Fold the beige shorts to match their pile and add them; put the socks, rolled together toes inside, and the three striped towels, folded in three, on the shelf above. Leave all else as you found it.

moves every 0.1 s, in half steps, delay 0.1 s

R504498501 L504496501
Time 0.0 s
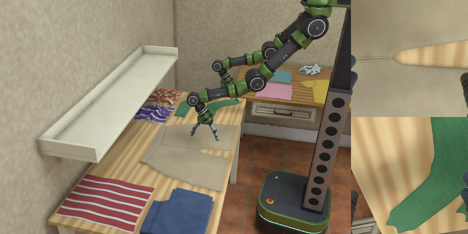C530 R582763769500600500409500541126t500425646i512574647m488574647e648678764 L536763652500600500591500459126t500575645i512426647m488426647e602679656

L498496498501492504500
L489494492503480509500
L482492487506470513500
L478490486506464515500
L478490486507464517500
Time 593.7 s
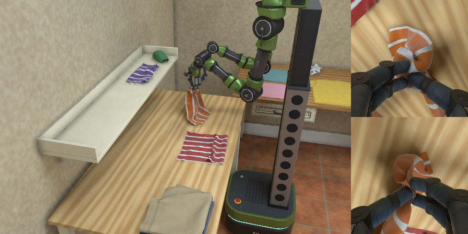C530 R536729771495600502599505516000t500495642i512508645m488507645e637702764 L524725733496600505443494582000t500506641i512493645m488492644e600701666

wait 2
R497500495 L497496495
R489500490 L491492491
R486500486 L486490488
R486500484 L486488488
R486502484498500500500 L486488488
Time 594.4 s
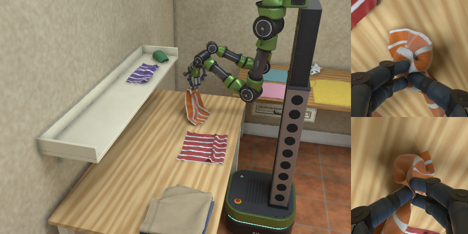C530 R534729770495600502599505516000t500495642i512508645m488507645e636702764 L523724731496600505443494582000t500506641i512493645m488492644e600701666

R486502486 L488488488
R486500486 L488490486
R486500486 L488490488498500500500
R486500486 L486490488
R488500488 L486490488
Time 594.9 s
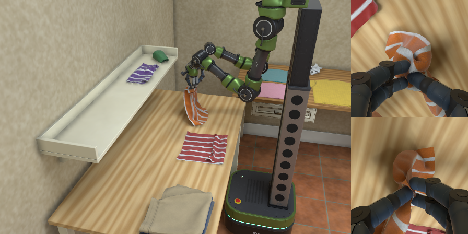C530 R531730767495600501599505515000t500495642i512508645m488507645e633702764 L519722729496600505443494582000t500506641i512493645m488492644e597701667

R491500491 L491492491
hold
hold
hold
hold
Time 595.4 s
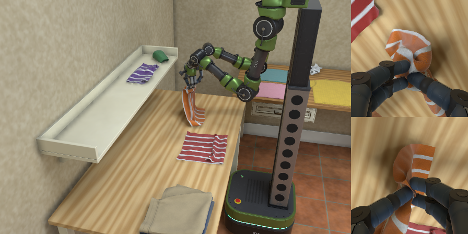C530 R529730765495600501599505515000t500495642i512508645m488507645e631702764 L517721727496600504443494582000t500506641i512493645m488492644e596701667

hold
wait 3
R493508503 L493510503502498500500
R487518506 L483522505502496502500
R480526509502500502500 L476530509502496502500
R478528511 L474532508502496502500
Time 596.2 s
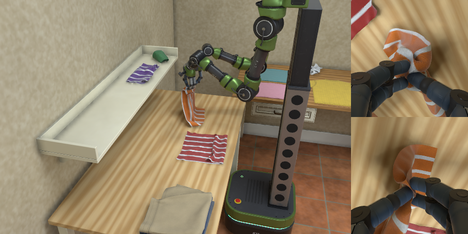C530 R527732766495600501599505515000t500495642i512508645m488507645e630702764 L515723728496600505442494581000t500506641i512493645m488492644e596700667

R478526511501500504500 L474532508502496502500
R478526509501500504500 L474532508501496504500
R480526509 L476532509501496504500
R478526509501500504500 L476532509503494505500
R476526509 L474532508
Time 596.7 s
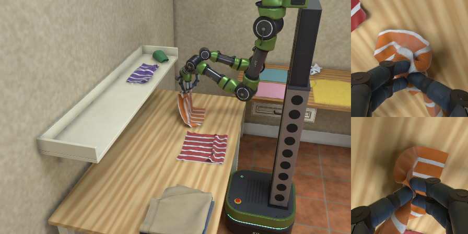C530 R522738768493600502599507516000t500495642i512508645m488507645e628701764 L509731730494600505440492579000t500506641i512493645m488492644e594700668

R474528508501500504500 L472532508501496504500
R472530510501500504500 L472532508501496504500
R472530510501500504500 L472532510501496504500
R472530510501500504500 L472530510501496504500
R472530510501500504500 L470530510501496504500
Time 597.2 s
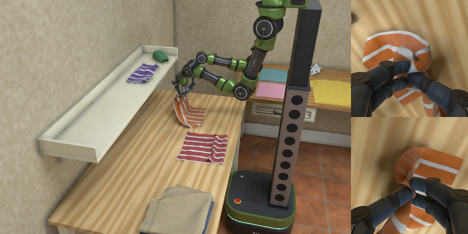C530 R514746771490599503598510516000t500495642i512508645m488507645e623700765 L502739733491599506437489577000t500506641i512493645m488492644e591699670

R472530510501500504500 L471532508501496504500
R470528510501500504500 L472532508501496504500
R470528510501500504500 L472532508503496505500
R472530508501500504500 L472532508
R472530508501500504500 L472532508501496504500
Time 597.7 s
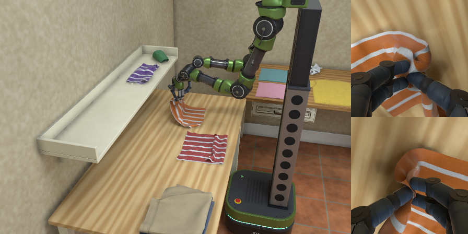C530 R507753773487599504598512516000t500495642i512508645m488507645e618699765 L495747735488599508435486575000t500506641i512493645m488492644e587698672

R472530508501500504500 L472530510501496504500
R472530510501500504500 L472532510501496504500
R472528508501500506500 L472532508501498504500m500513494
R474530508 L472532508501498504500
R474530508501500504500 L475532506501498504500
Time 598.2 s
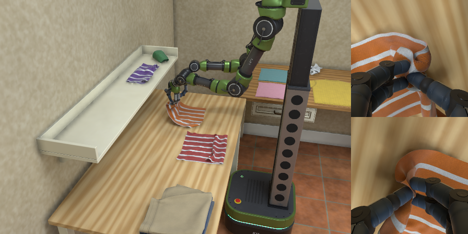C530 R501759775485599504598515516000t500495642i512508645m488507645e614698766 L489753737485599508434484573000t500506641i512493645m488493644e583696674

R474530508501500504500 L475534506503498505500
R475530506501500504500 L473534506503498505500
R474528508501500504500 L473534506501498504500
R474530508501500504500 L472532508501498504500
R472528508501500504500 L474534508501498504500
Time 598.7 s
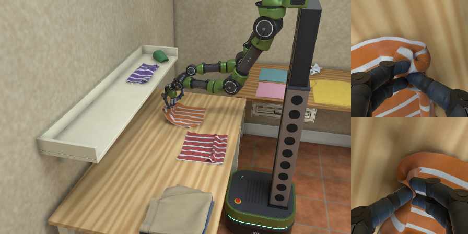C530 R495766777482598505597517516000t500495642i512508645m488507645e607696767 L482762738483598509433482572000t500506641i512493645m488493644e578694677

R472530508501500504500 L474532508501498504500
R472528508501500504500 L475532506501498504500
R477528507501500504500 L477530507501498504500
R485518504 L483520503
hold
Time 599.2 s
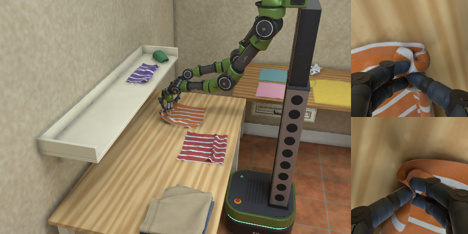C530 R488774779479598506597519516000t500495642i512508645m488507645e597691768 L476770740480598509432479571000t500506641i512493645m488493644e569689681

L500500500
hold
hold
hold
hold
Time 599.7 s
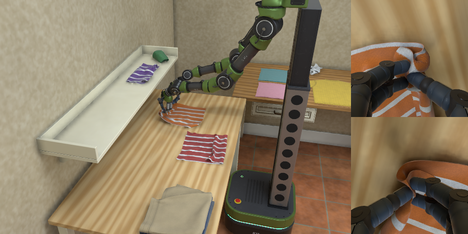C530 R488774779479598506597520516000t500495642i512508645m488507645e597691769 L475770740480597509433479571000t500506641i512493645m488493644e569689682

hold
R498504500 L500506500
R494508501500500502500 L496512501
R492512501 L493518503
R491512503 L491516503
R490512502 L494518501500500498500
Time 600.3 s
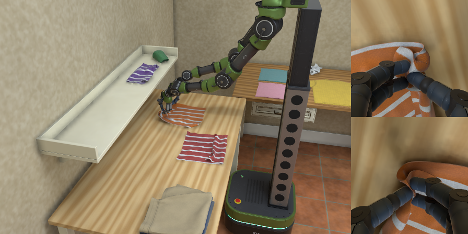C530 R487776779478597506597520516000t500495642i512508645m488507645e595690769 L474772741480597510433479571000t500506641i512493645m488493644e567687683

R491512503 L496516501
R496508499 L498510500
hold
hold
hold
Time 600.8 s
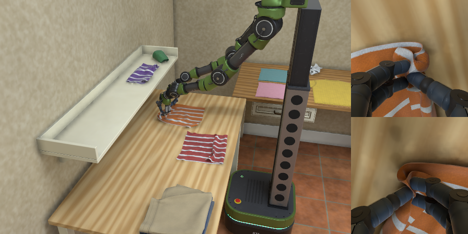C530 R485778779478597506597521516000t500495642i512508645m488507645e590687769 L473776741481598510432480571000t500506641i512493645m488493644e562684685

hold
hold
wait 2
L504496499
hold
L504496499
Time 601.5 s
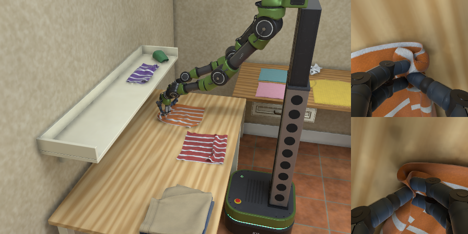C530 R485778779478597506596521516000t500495642i512508645m488507645e590687769 L473776741481598510432480571000t500506641i512493645m488493644e562684685

hold
hold
R502494500t500514492i500487494m500487494 L502496498498502500500t500487493i500512494m500512495
R502492500t500504498i500495498m500495498 Lt500496499i500504498m500503499
R502492500t500490502i500506501m500507501 Lt500509503i500493501m500493502
R502494498t500488504i500507502m500508502 Lt500512504i500491502m500491502
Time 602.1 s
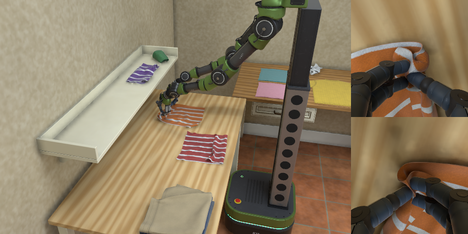C530 R485778780478597506596521516000t500493642i512509645m488508645e591687769 L473776741481598509433480571000t500507642i512491645m488492644e562684685

R502494498500502500500t500482504i500514502m500515502 Lt500518504i500485502m500485502
R502494498t500492502i500507501m500507501 L502494500t500508502i500493501m500493501
R500494498t500491500i500509500m500509500 Lt500508500i500492500m500492500
R500494498t500497500i500503500m500503500 Lt500503500i500496500m500496500
Rt500493500i500507500m500507500 Lt500506500i500493500m500493500
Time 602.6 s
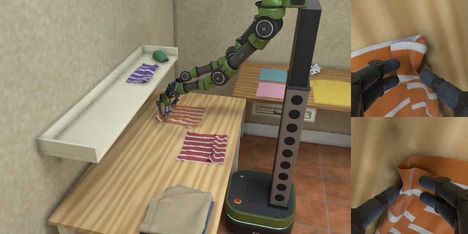C530 R485777779478597506597520515027t500477646i512521646m488521647e591687769 L473775741481598509433480572027t500523646i512479646m488479646e562683685

R502494500t500497500i500504500m500504500 Li500496500m500496500
R502494500t500494500i500507500m500507500 L504496499t500506500i500494500m500494500
R502492500t500497500i500504500m500504500 Li500497500m500496500
Rt500494500i500506500m500506500 L504496499t500506500i500494500m500494500
R502494498t500496500i500503500m500503500 Lt500504500i500496500m500496500
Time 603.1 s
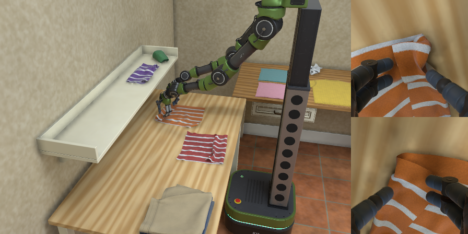C530 R484776780478597506597521516041t500471646i512529646m488528647e591687769 L473775741481598509433480571042t500530646i512472647m488471646e562684685

R502494498t500493500i500506500m500506500 L502494498t500506500i500494500m500494500
R500494498t500495500m500505500
hold
Li500498500
hold
hold
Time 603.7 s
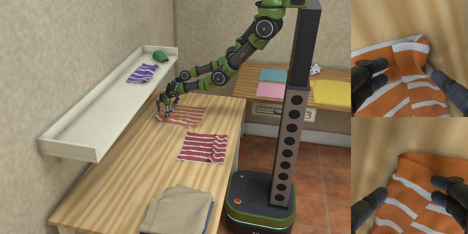C530 R484776779478597506597521515055t500463646i512535646m488535647e591687769 L473775741481598509433480571055t500536646i512465646m488465646e563684685

R506490501500496502500t500497500i500503500m500503500 L507492497502500502500t500503500i500497500m500497500
R510482502499492504500 L509484495503498505500
R512476500499490506500t500498500 L511480494503498505500
R510474500499490508500 L511476496503500507500
R510476500499490508500 L511478496503500507500
R512476500499490506500 L511480494503500507500
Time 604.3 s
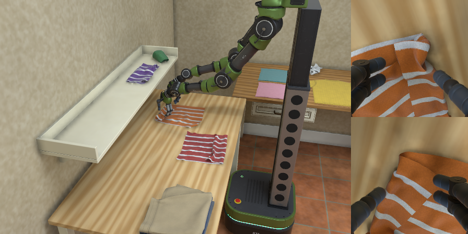C530 R485772780475597505595523520060t500461646i512537646m488538647e596690770 L474772740478597511433477571060t500539646i512462646m488462646e567688682

R522474499499492504500 L520478489
R533472499 L529476482502500502500
R543474498 L538474479
R547474497 L540474478
R547484495499502496500 L542482478499498496500
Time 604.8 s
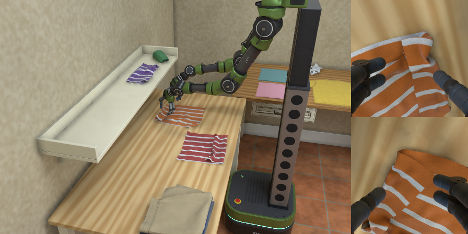C530 R490767780472596503593526525060t500461646i512538646m488538647e605695769 L478767738475596512434474570060t500539646i512462646m488462646e576693677

R546494493500504490500 L542494480495498491500
R543502495498504486500 L541502482494496487500
R543504495498504484500 L541504482492496485500
R546504493498504484500 L542504480492496485500
R546502493498504486500 L542502480494496487500
